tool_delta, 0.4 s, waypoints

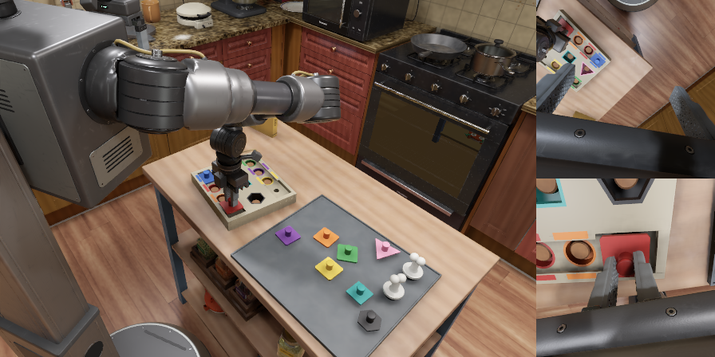R -90 764 824, 0 100 0, 68 0 -74, 19. L -326 341 859, 0 100 0, -92 0 38, 110. Base. Camera 832, 2 64 77, 100 -2 0

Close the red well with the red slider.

R500500511500500500481 L500500500 B500500500
